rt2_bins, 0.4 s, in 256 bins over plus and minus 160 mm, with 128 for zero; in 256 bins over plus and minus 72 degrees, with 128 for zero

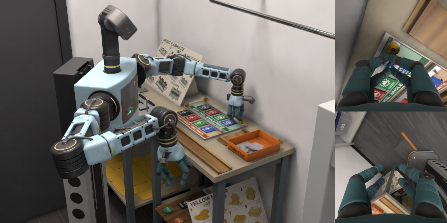R 364 -298 191, 17 0 -98, -98 0 -17, 30, tips 19 -23 131, 19 23 131, -19 23 131, -19 -23 131. L 478 501 26, -1 1 -100, -27 -96 0, 0, tips 18 -1 123, 19 -6 128, -19 -5 127, -19 4 127. Base. Camera 637 -1456 1018, -22 87 -44, 97 24 -2

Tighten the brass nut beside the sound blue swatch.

0 128 128 128 128 128 128 186 128 128 128 128 128 128 128 128 128 128 128 128 126 129 128 128 128 128 254 128 130 128 128 126 129 128 126 129 128 131 128 128 128 128
